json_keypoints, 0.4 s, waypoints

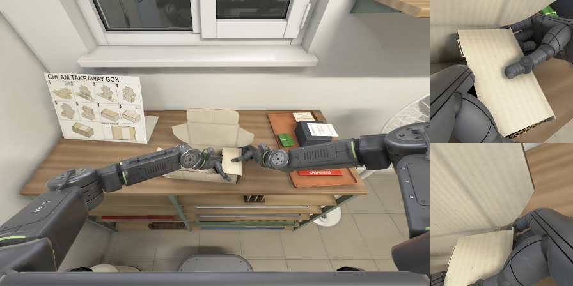R 516 -88 829, 0 87 -49, 92 -19 -33, 50, tips 23 -3 105, 13 82 105, 6 37 58, -8 34 54, -18 33 49. L 442 -60 813, -49 -70 -51, -85 26 46, 47, tips 15 0 104, 13 -82 104, 5 -37 63, -8 -34 56, -18 -33 50. Base. Head 0 52. Camera 127 -1 1406, 62 0 -78, 0 -100 0
{"right": {"points": [515.6, -192.4, 887.3, 483.6, -80.9, 840.5, 548.4, -94.1, 817.3], "thumb": [23.0, -3.1, 104.5], "index": [13.0, 82.3, 105.4], "middle": [5.5, 36.9, 57.8], "ring": [-8.2, 34.2, 54.5], "little": [-18.0, 33.1, 48.7]}, "left": {"points": [501.6, 24.4, 873.9, 414.0, -51.4, 828.0, 470.9, -68.7, 797.0], "thumb": [15.4, 0.4, 103.6], "index": [13.1, -81.6, 104.5], "middle": [5.1, -36.9, 63.0], "ring": [-8.3, -33.6, 55.9], "little": [-17.9, -32.8, 49.8]}, "base": [0.0, 0.0, 0.000], "head": [-0.001, 0.899]}

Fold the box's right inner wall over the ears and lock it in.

{"right": {"points": [513.7, -186.3, 880.3, 488.1, -76.8, 829.4, 541.6, -87.7, 811.6], "thumb": [12.5, -1.4, 105.1], "index": [13.0, 79.6, 105.8], "middle": [5.5, 37.0, 60.6], "ring": [-8.2, 34.2, 54.6], "little": [-17.9, 33.2, 48.1]}, "left": {"points": [525.1, -6.1, 865.9, 419.8, -56.5, 826.5, 458.6, -86.0, 799.8], "thumb": [11.3, -3.7, 104.6], "index": [12.0, -81.5, 104.5], "middle": [5.1, -37.0, 63.0], "ring": [-8.3, -34.4, 55.3], "little": [-17.8, -32.8, 49.9]}, "base": [0.1, 0.0, 0.000]}
